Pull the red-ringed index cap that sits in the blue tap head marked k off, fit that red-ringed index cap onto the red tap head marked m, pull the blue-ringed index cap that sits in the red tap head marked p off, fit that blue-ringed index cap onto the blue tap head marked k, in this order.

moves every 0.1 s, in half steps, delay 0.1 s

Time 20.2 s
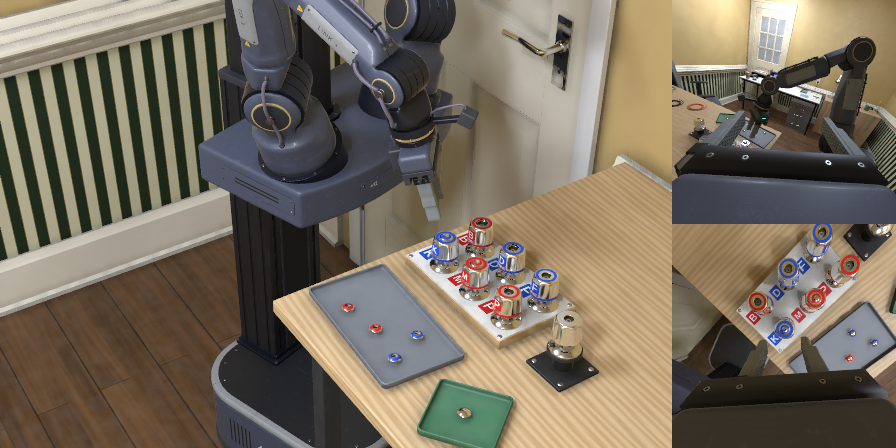C537 R531753609532595495485500401062e457659651 L552690675439507421421487560110e546662783

R456454508496500467500
R457456506496500471500
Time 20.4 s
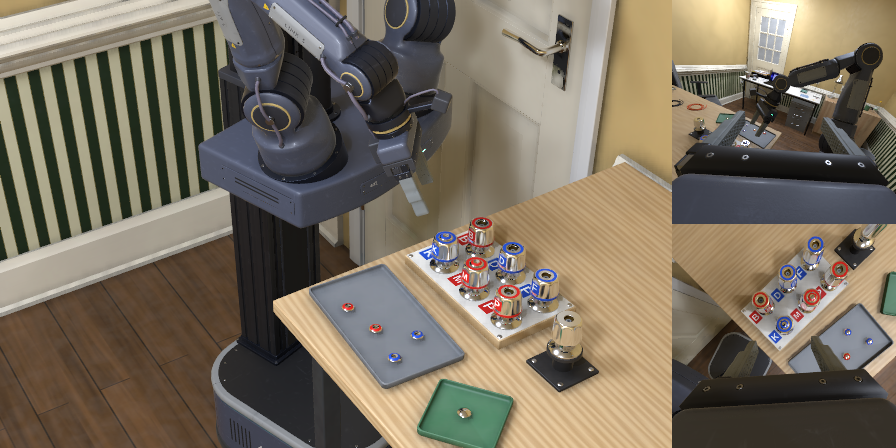C537 R527748609544590493485500401080e444661654 L552690675439507421421487560110e546662783

R468468507497500479500
R480480506498500486500
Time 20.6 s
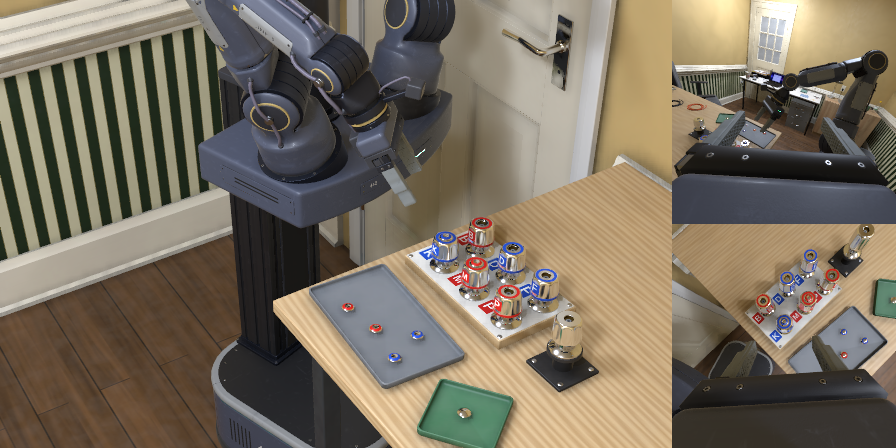C537 R523745610550586492485500401080e438663655 L552690675439507421421487560110e546662783

R490490502
hold
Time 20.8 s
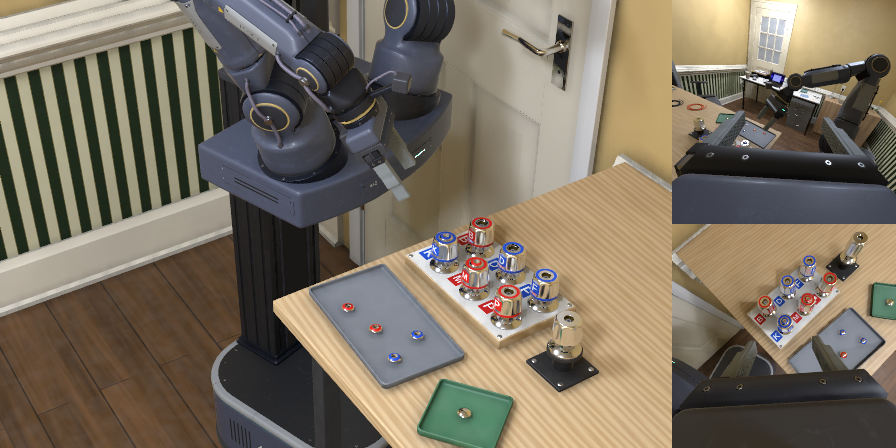C537 R522743610554584492485500401080e432665657 L552690675439507421421487560110e546662783

R500498500500500500500
hold
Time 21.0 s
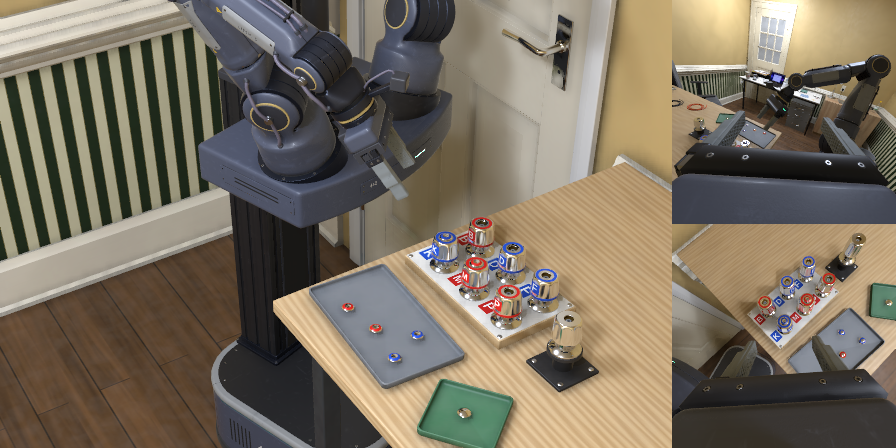C537 R522743610554584492485500401080e431665658 L552690675439507421421487560110e546662783

hold
hold
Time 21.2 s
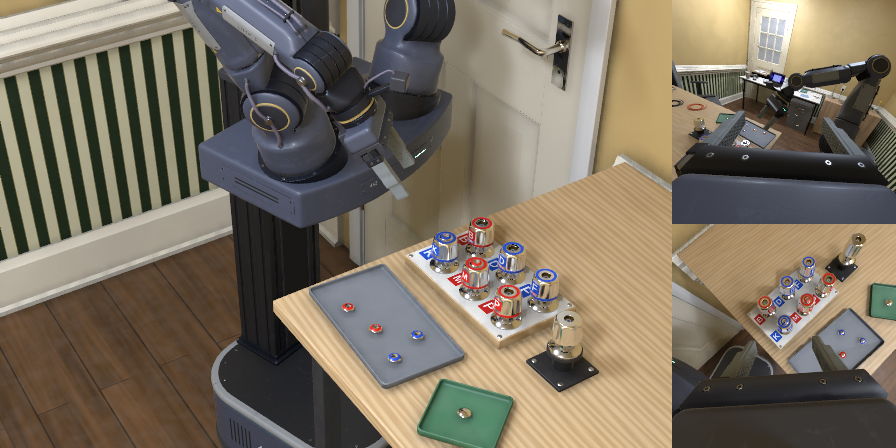C537 R522743610554584492485500401080e431665658 L552690675439507421421487560110e546662783

hold
hold
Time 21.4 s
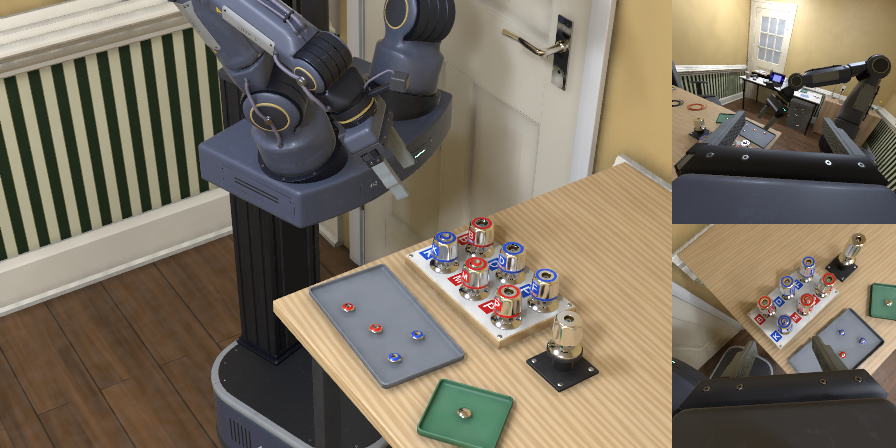C537 R522743610554584492485500401080e431665658 L552690675439507421421487560110e546662783

hold
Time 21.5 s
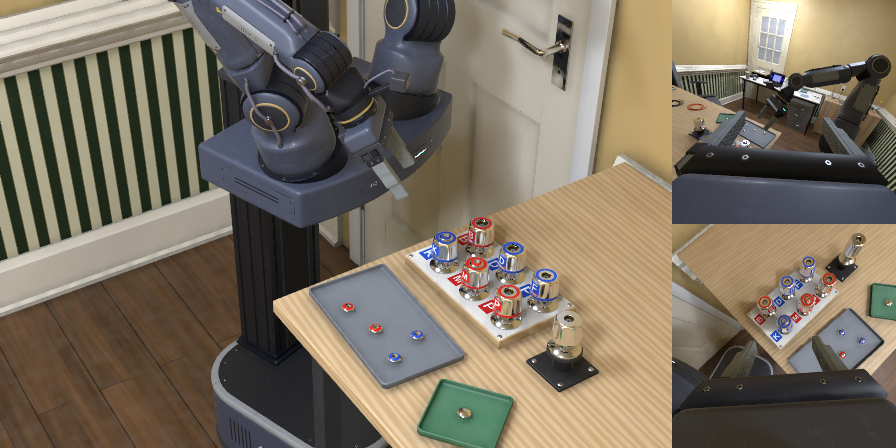C537 R522743610554584492485500401080e431665658 L552690675439507421421487560110e546662783

hold
hold
hold
R499500502
done
